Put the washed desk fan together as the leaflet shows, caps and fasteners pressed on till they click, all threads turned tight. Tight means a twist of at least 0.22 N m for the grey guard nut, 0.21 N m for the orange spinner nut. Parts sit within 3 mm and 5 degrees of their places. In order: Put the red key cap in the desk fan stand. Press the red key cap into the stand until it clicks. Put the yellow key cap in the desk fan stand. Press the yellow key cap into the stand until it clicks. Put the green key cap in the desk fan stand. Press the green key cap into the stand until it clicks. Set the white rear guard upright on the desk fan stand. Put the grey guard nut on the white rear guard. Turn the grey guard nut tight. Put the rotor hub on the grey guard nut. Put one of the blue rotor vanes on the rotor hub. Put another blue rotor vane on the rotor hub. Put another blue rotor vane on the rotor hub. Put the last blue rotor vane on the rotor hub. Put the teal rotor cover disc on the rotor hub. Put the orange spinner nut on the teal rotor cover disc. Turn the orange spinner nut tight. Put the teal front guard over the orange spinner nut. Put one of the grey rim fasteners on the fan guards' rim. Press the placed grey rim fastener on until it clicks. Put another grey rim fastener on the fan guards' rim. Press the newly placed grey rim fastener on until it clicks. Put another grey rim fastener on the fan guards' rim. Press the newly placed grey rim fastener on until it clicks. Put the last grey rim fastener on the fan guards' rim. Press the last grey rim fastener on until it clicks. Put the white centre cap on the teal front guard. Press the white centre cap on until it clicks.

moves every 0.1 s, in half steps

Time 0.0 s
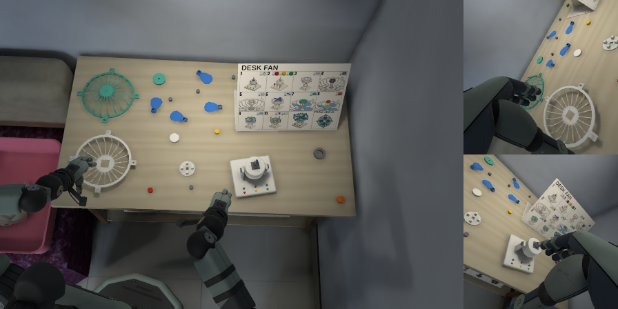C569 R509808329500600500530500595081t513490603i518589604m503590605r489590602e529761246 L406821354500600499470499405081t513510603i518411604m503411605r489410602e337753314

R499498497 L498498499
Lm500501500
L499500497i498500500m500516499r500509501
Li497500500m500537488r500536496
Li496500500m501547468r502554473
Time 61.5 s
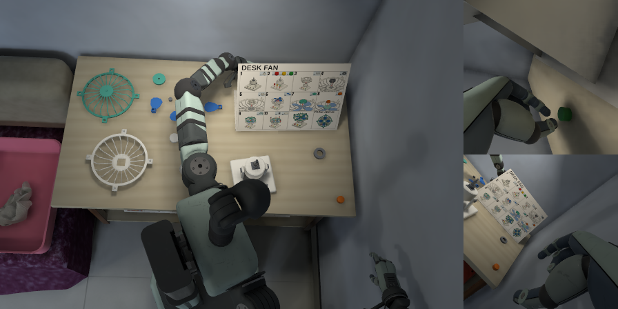C569 R626815289498592538496462592035t512507605i513572605m505537563r491533556e580788200 L548882491526590534404521518000t513470604i514452604m506463555r492466550e482810429

L426462499t500502501i500497501m499501507r500500505
L445480501t500499501i500501501
Lt500497501i500502501
Lt500496500r500500502
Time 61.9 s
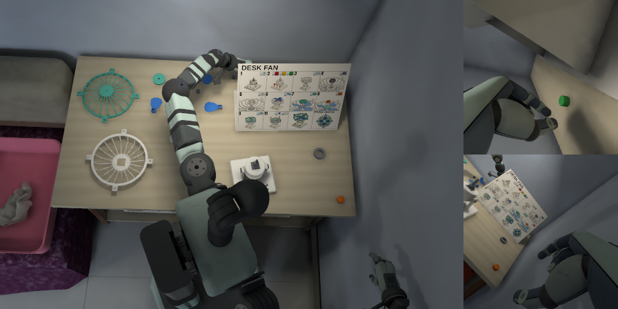C569 R625815289499592538496462592035t512507605i513572605m505537563r491533556e580788200 L540878491527590534404521518000t513470605i514452605m505464562r492466555e473808426

L501498498t500498500
L505500496502504501500t500506500i499494500
L514502492505510503500t500510500i499490500
L520504491506516506500t500512500i499488500
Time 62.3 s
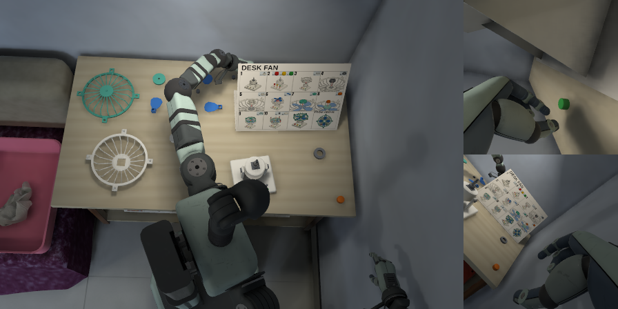C569 R625815289498592538496462592035t512507605i513572605m505537563r491533556e580788200 L542879491527590534405519523006t513474605i513447605m505464562r492466556e474808427

L524504491507516507500t500512500i500488500
L524506491507516507500i500491500
L522504490506516506500
L521504492506516506500
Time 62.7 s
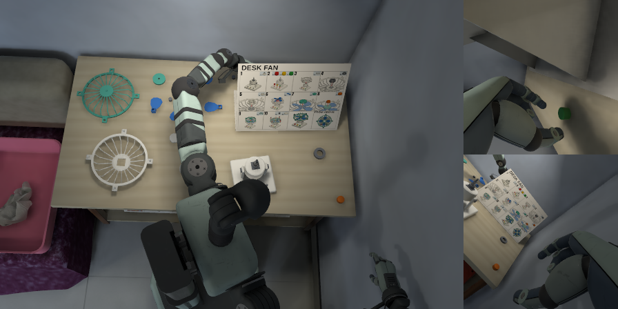C569 R626815289498592538496462592035t512507605i513572605m505537563r491533556e580788200 L547880489526590535407514535021t513484605i513437606m505464562r492466556e480808428

L521504492506514506500
L517504492504512505500t500501500
L511502493504510505500
L508500495503506502500
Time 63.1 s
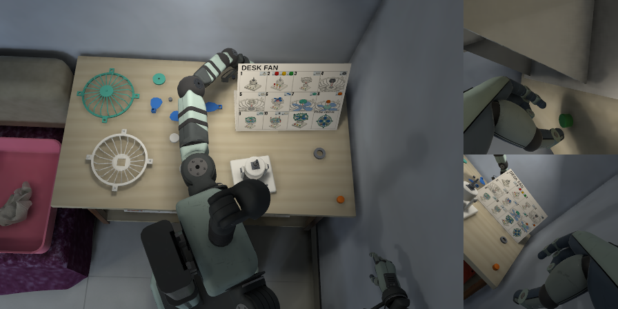C569 R626815289498592538496462592035t512507605i513572605m505537563r491533556e580788200 L550882488526590535410509543022t513484605i513437606m505464562r492466556e485808429

L507498497502504501500
L502500497
hold
hold
hold
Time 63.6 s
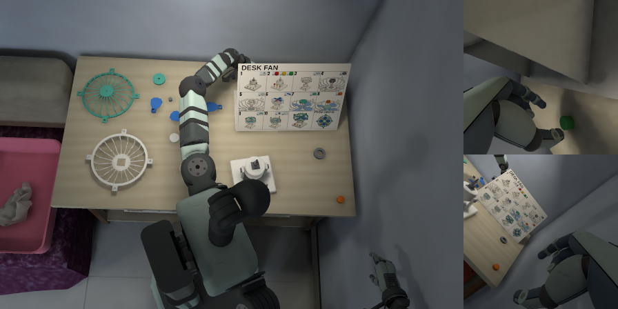C569 R626815289498592538496462592035t512507605i513572605m505537563r491533556e580788200 L551882488526590536411508544022t513485605i513437606m505464562r492466556e486808429

L501512506501500498500
L505526510504500498500
L507530511
L506524509t500498500i500502500
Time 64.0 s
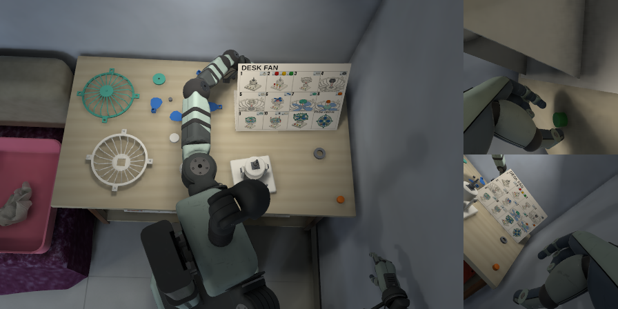C569 R626815289498592538496462592035t512507605i513572605m505537563r491533556e580788200 L552886490527589537411508545022t513485605i513437606m505464562r492466556e490812429

L506518506t500494500i500505500
L503512502i500505500
L500506500500500500500t500495500i500505500
Lt500495500i500506500
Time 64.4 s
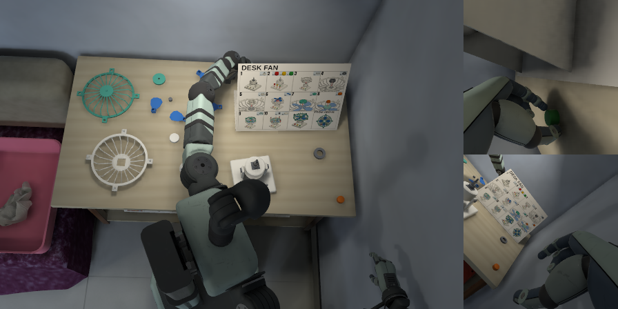C569 R626815289498592538496462592035t512507605i513572605m505537563r491533556e580788200 L553890491527589537411509545014t512479605i513441606m505464562r492466556e494816429

Lt500495500
Li500506500
Lt500495500i500506500
Lt501497499i500503499
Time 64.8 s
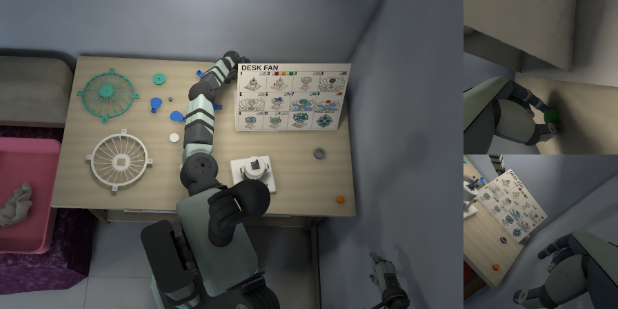C569 R626815289498592538496462592035t512507605i513572605m505537563r491533556e580788200 L553890491527589537411509545008t512476605i513446606m505464562r492466556e494817429

Lt502493498i501507498m500500498r500500498
Lt501495498i500504498m501500497
Lr500500497
Lm500500498
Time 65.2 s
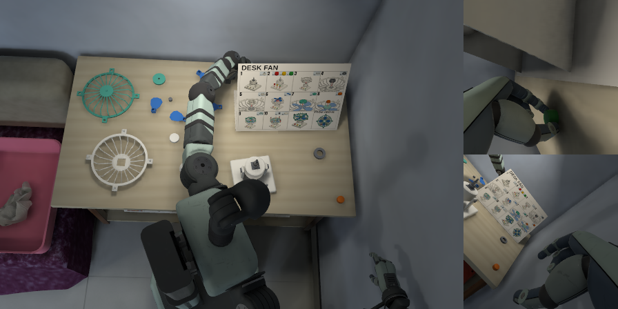C569 R626815289498592538496462592035t512507605i513572605m505537563r491533556e580788200 L553890491527589537411509545007t512475604i513447605m506464560r492466553e494817429

L499494497m500500498r500500498
L493480496
L484462495
L463454496
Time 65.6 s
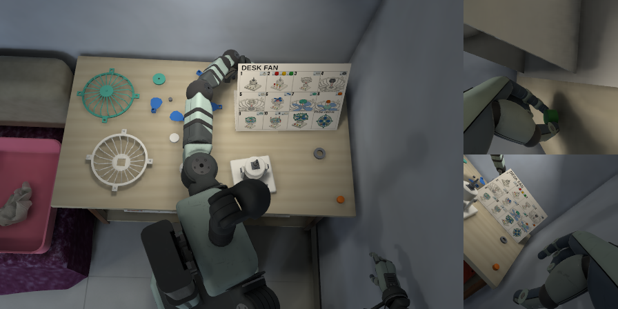C569 R626815289498592538496462592035t512507605i513572605m505537563r491533556e580788200 L552886491527589537411509545007t512475604i513447605m506464558r492466552e491813429

L440456498
L420460500
L409464503500498500500
L401468500500492500500
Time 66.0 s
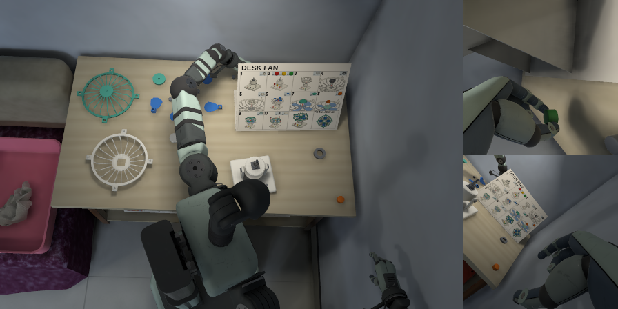C569 R625815289498592538496462592035t512507605i513572605m505537563r491533556e580788200 L537878492527589537411509544007t512475604i513447605m506464558r492466552e477806428

L399472496500488500500
L399476489497486501500
L403476490497488501500
L421480491499490502500i501505499m500499499r500499499
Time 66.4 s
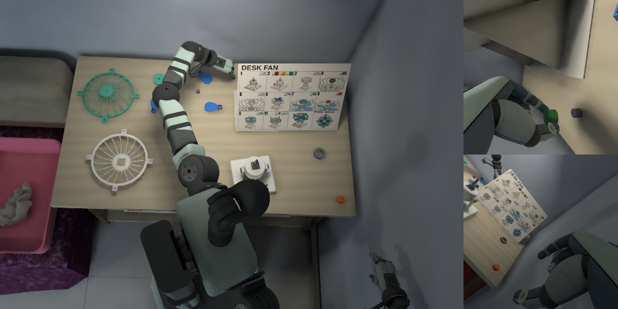C569 R625815289498592538496462592035t512507605i513572605m505537563r491533556e580788200 L516873490524589539407509536007t512475604i513447605m506464558r492466552e463811423

L442484495502492501500t500495499i501506499
L469490497502494501500i501505499m500500499r500499499
L488494500t500496499
Li500504499
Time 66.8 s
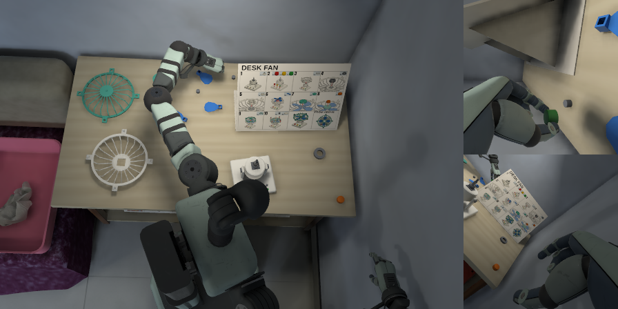C569 R625815289498592538496462592035t512507605i513572605m505537563r491533556e580788200 L508871490522589540406509532008t512475604i513447606m506463557r492465550e458811420

hold
L499492497
R494498499 L492466490500502500500
R493498500503500499500 L487434483500506500500
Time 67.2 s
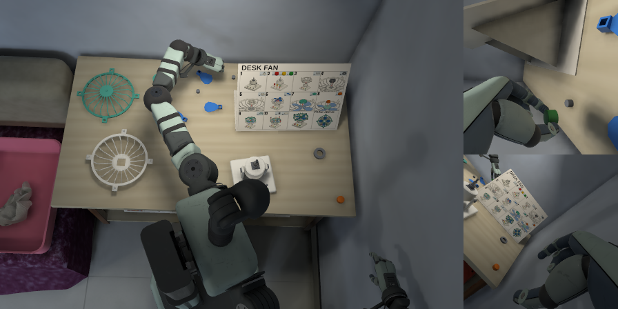C569 R625815289498592538496462592035t512507605i513572605m505537563r491533556e580788200 L508868490522589540406509532008t512475604i513447605m506463557r492465550e457810420

L488406467500510500500
R497500498 L496390453498512499500
L505388439500514500500e461446471
L513394430500514500500e459438463
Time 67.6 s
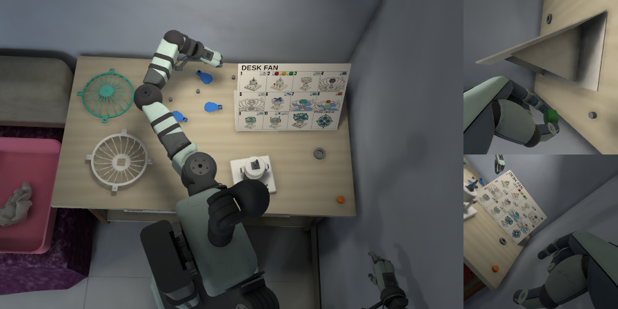C569 R625815289499592539496461592035t512507605i513572605m505537563r491533556e580789200 L507848481525589538409509540008t512475604i513447605m506463557r492465550e450800415

L523400420500516500500i501505498e465448465
L532408414498518499500t501494499i501506498
L538418408498518499500t501493498i501507498m500500499r500500499
L542426406498518499500i501506499e480484478
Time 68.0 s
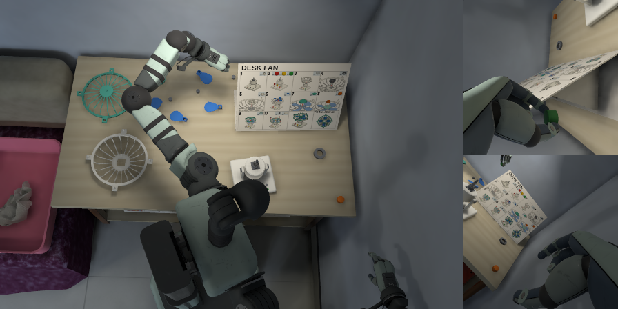C569 R625815289499592539496461592035t512507605i513572605m505537563r491533556e580789200 L513828463529589535414508551007t512475604i513447605m506463556r492465550e444792409

L546432402498518499500e485482482
L550440399498518499500t500494499r500500499e494492491
L556446398498520499500e501506506
L559454397498520499500
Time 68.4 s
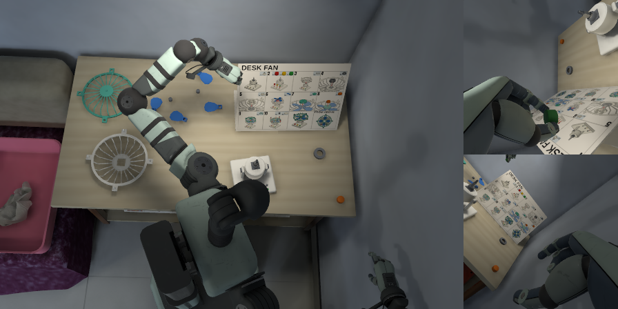C569 R625815289499592539496461592035t512507605i513572605m505537563r491533556e580789200 L524815442533589530422509561007t512475604i513447606m506463556r492465549e442790407

L563462398500518500500
L566470397500518500500
L570478398498518499500e558534555
L574488400497518498500e584544566
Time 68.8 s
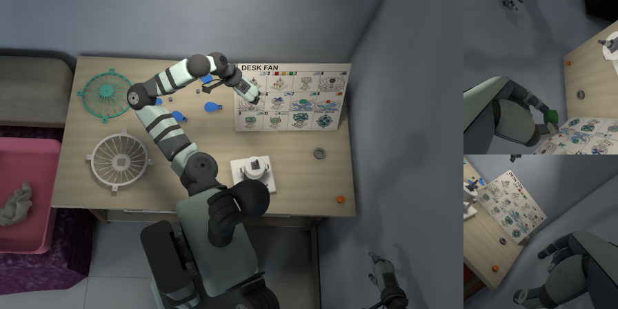C569 R625815289499592539496461592035t512507605i513572605m505537563r491533556e580789200 L539809420537590525430508571007t511475604i513447606m506463556r492465549e450794414

L578504405498516499500t501495499m500499499e593536562
L581520411500516500500t501496499i500504499m500499500r500500501e588520547
L579542424500514500500m500500501e568510530
L571562443498512499500e550508519
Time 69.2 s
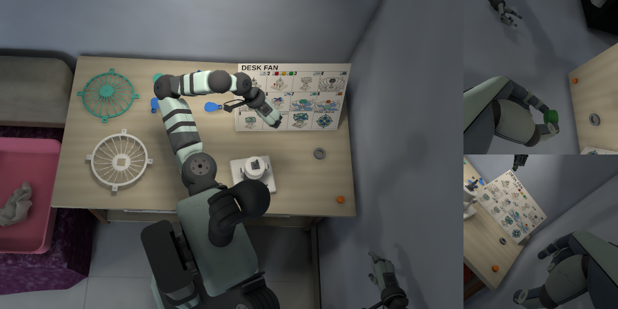C569 R625815289499592539496461592035t512507605i513572605m505537563r491533556e580789200 L556813402539590521438509578008t512475604i513447606m506463556r492465549e468800425

L552564469499508497500r500500501e525508509
L531556491501506498500e510508504
L512532503t501494499i501505498e500504500
L502510504t501495499
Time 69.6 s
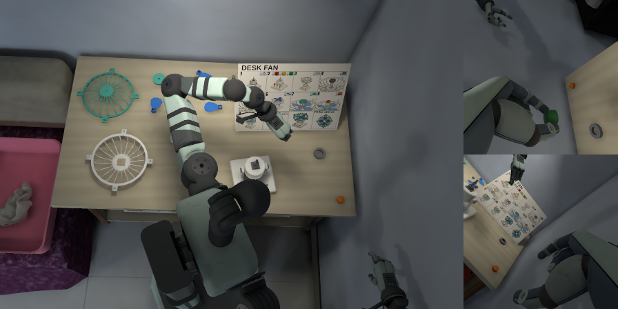C569 R625815289499592539496461592035t512507605i513572605m505537563r491533556e580789200 L564824398540589519442509581008t512475604i513447605m506463556r492465550e472801426

hold
L498500499
Lm500500501
B498500506
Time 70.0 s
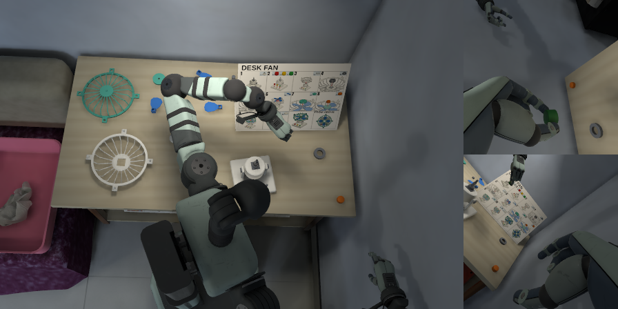C569 R625815289499592539496461592035t512507605i513572605m505537563r491533556e580789200 L565825398541589519442509581008t512475604i513447605m506463557r492465550e472801426

B495501517
B492502529
B489502540
B486503551
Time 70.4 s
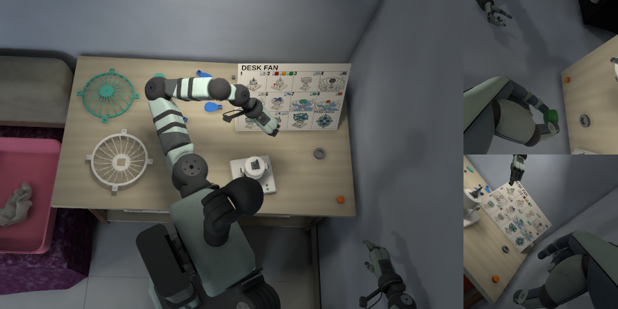C569 R622815300495592539487461591035t512507605i513572605m505537563r491533556e584789205 L551825403539589523435509575008t512475604i513447605m506463557r492465550e459801423

B483503560
B481503568
B479503574
B478503578
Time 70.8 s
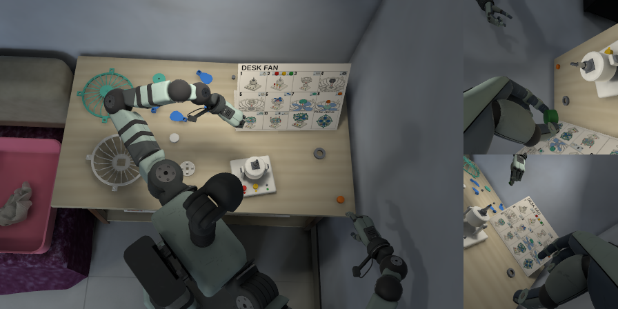C569 R611815323487592537469461587035t512507605i513572605m505537563r491533556e593789221 L521825409533589530421509560008t512475604i513447605m506463557r492465550e428801411

B478504579
B478504579
B478503578
B479503575
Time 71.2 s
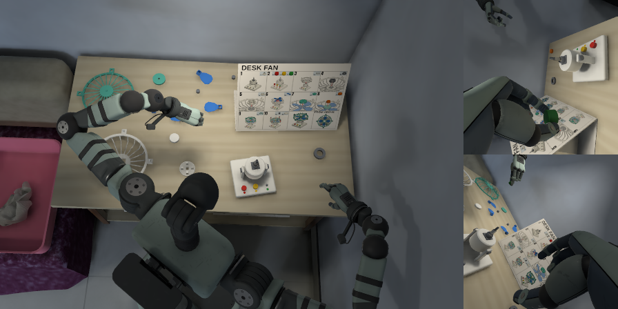C569 R593815345479592533450461577035t512507605i513572605m505537563r491533556e600789242 L486825408525589537409509540008t512475604i513447605m506463557r492465550e396801388

B481503569
B483503561
B485502552
B488502543
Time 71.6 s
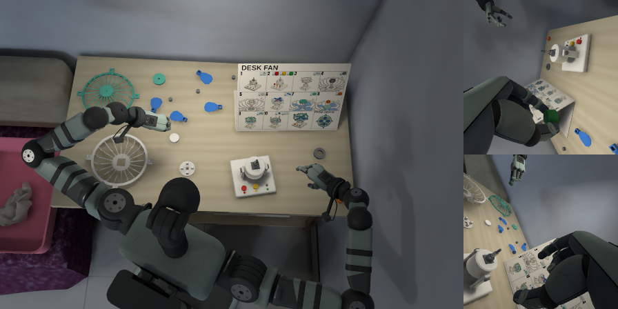C569 R577815359474592529437461567035t512507605i513572605m505537563r491533556e601789260 L461825402519589541403509524008t512475604i513447605m506463557r492465550e374801366

B492502532
B495501519
hold
hold
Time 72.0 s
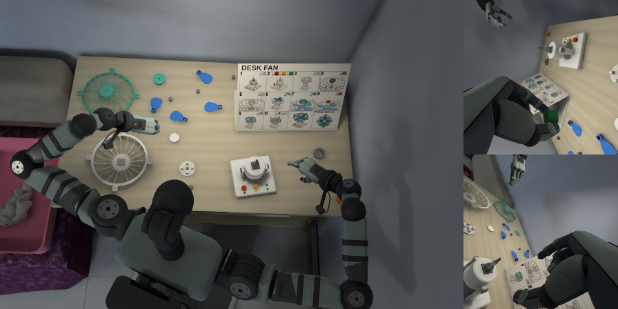C569 R573815362472592527434461564035t512507605i513572605m505537563r491533556e601789266 L454825400517589542402509520008t512475604i513447605m506463557r492465550e368801357

L500494496 B500500500
L498466487i501504500
L496434476
L501406468e522476530
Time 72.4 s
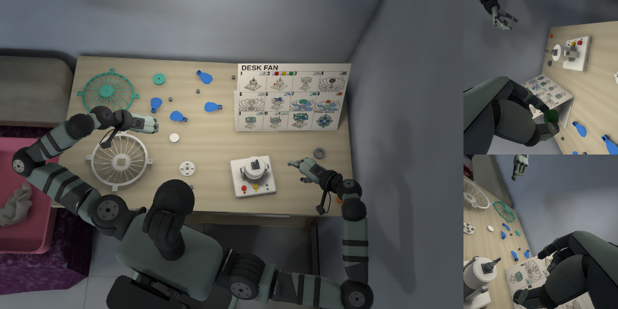C569 R573815362472592528434461564035t512507605i513572605m505537563r491533556e601789266 L454816397517589542402509519008t512475604i514446606m506463557r492465550e369800359

L511390460e529454537
L523380451e539434540
L536386445e544418532
L556404440e546412521
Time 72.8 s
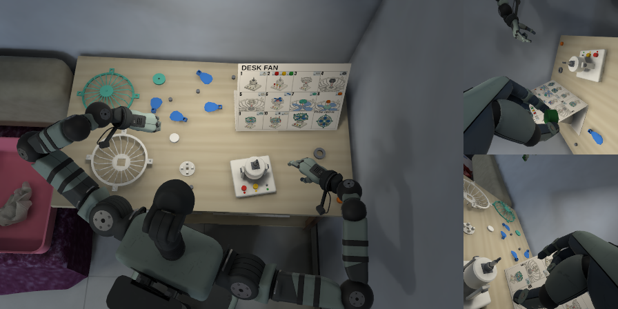C569 R573815362472592527434461564035t512507605i513572605m505537563r491533556e601789266 L460792387516589542402509519008t512475604i514446606m506463557r492465550e376787366

L574420437e547406508
L593446437e552410504
L605472440
L611502446
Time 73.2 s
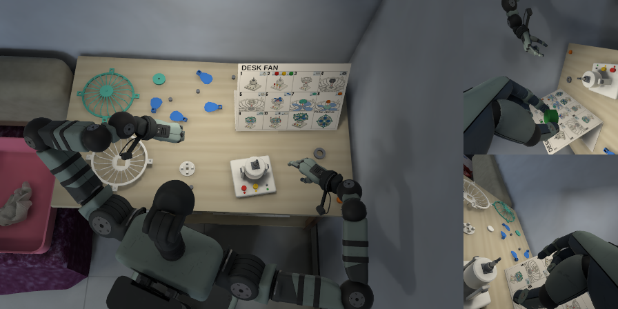C569 R573815362472592528434461564035t512507605i513572605m505537563r491533556e601789266 L480783375515589542402508519008t512475604i514446606m506463557r492465550e388768368

L611524453
L610540460
L607552463t501495499i500506498
L603564470t501493499i500507498m500500499e606482530
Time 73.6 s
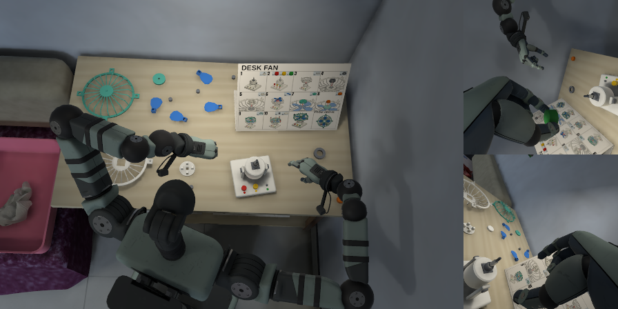C569 R573815362472592527434461564035t512507605i513572605m505537563r491533556e601789266 L501791368515589542402508519007t512475604i513447606m506463557r492465550e407758373

L600572475i500508498r500500499e610494531
L596578482i501507498m500500498e611504526
L589584485t501492498e610512521
L585590489r500500499e608526520
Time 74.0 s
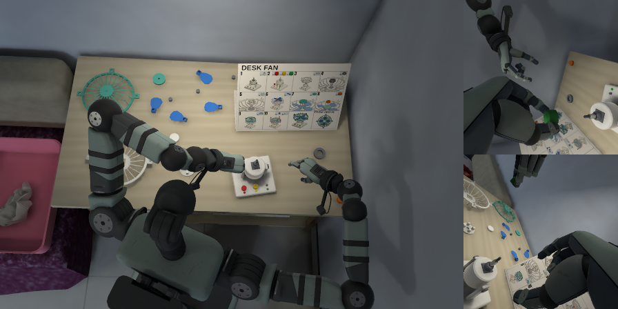C569 R573815362472592528434461564035t512507605i513572605m505537563r491533556e601789266 L522807364515590542402508519007t512475605i513447606m506463556r492465549e431757378

L582594492e603538519
L578598496e597548518
L572602502e589558515
L567606506e580568514
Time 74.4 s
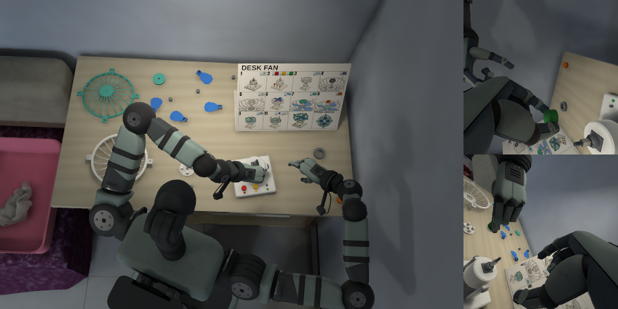C569 R573815362472592528434461564035t512507605i513572605m505537563r491533556e601789266 L541831363516590542402508519007t512475605i513447606m506463555r492465549e452766381

L560608509e570578513
L554610515e558584512
L548614520e548584511
L539614524e539588510
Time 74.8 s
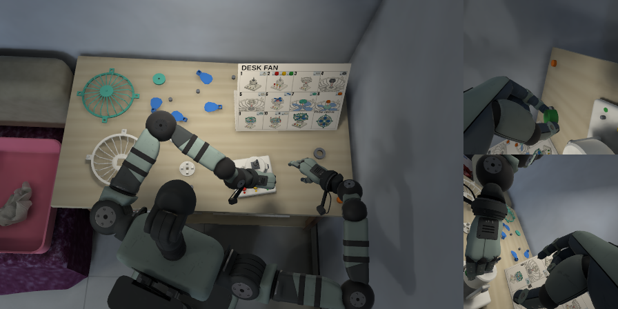C569 R573815362472592528434461564035t512507605i513572605m505537563r491533556e601789266 L553855366516590542402508519007t512475605i513447606m506463555r492465549e466782383

L530610528501498498500
L521594527
L512572522
L504548517
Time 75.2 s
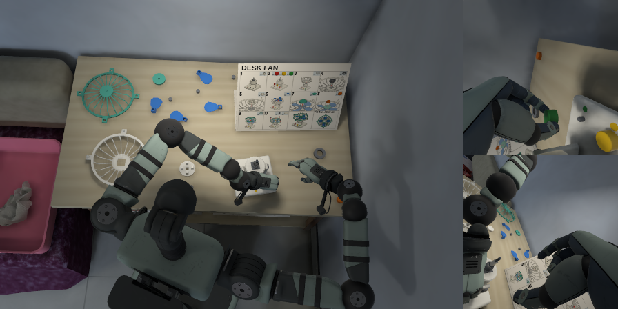C569 R573815362472592528434461564035t512507605i513572605m505537563r491533556e601789266 L558873370516589542402509518007t512475605i513447606m506463555r492465549e470796383

L500530512t501495499i501506499
L499518506m500500501r500500501
L500510504
L499504502i500506498
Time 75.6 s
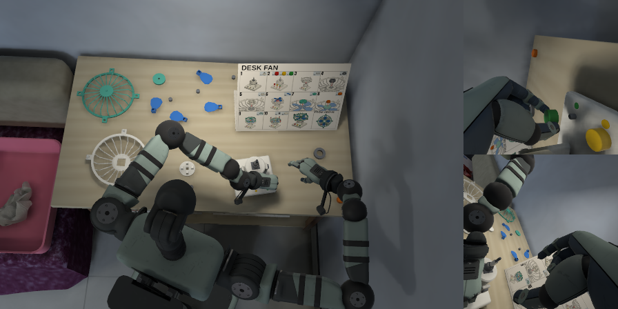C569 R573815362472592528434461564035t512507605i513572605m505537563r491533556e601789266 L558877372516589542402509518007t512475605i513447606m506463556r492465549e471799384

hold
hold
hold
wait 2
L496498500
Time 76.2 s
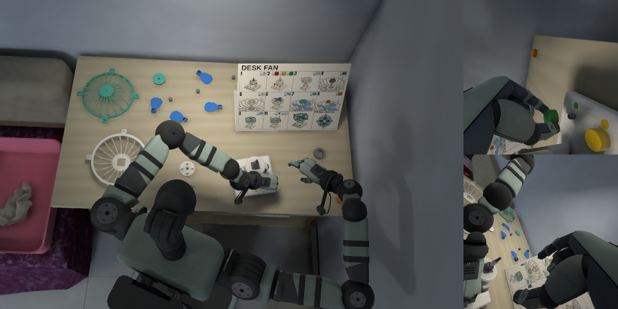C569 R573815362472592528434461564035t512507605i513572605m505537563r491533556e601789266 L558877372516589542402509519007t512475605i513447606m506463556r492465550e471800384

hold
L496498500
Le496510502
hold
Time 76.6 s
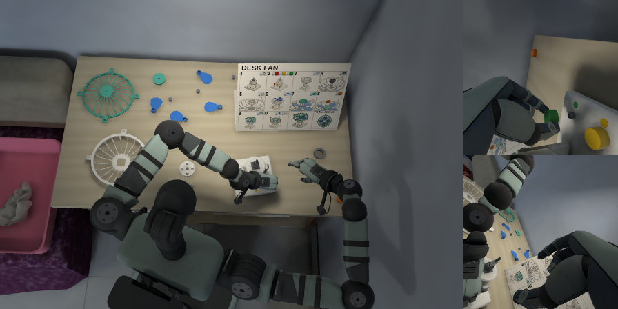C569 R573815362472592528434461564035t512507605i513572605m505537563r491533556e601789266 L558877372516589542402509518007t512475605i513447606m506463556r492465550e470800384

hold
L495504497
L494512494499500502500
L494514494
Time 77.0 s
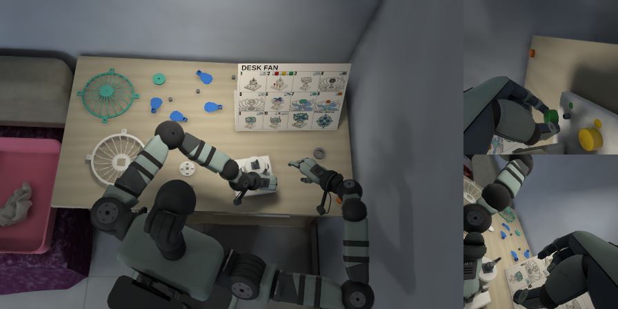C569 R573815362472592528434461564035t512507605i513572605m505537563r491533556e601789266 L557879371515590541402508518007t512475605i513447606m506463556r492465550e470801384

L497512498
L498510499
L498510499t500494499i501505499m499500501r500500501
L498512499
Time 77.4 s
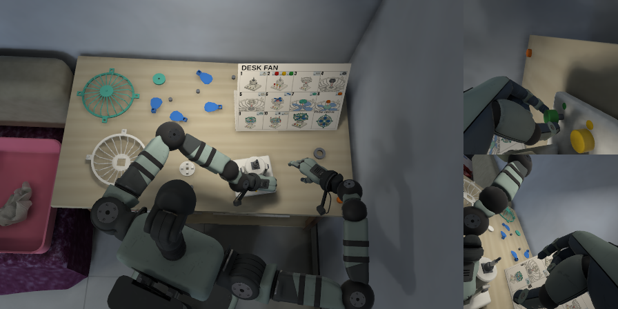C569 R573815362472592528434461564035t512507605i513572605m505537563r491533556e601789266 L557881371515590541402508518007t512475605i513447606m505463557r492465550e470803384

L497514498
L497510498
L498504499
L498502499
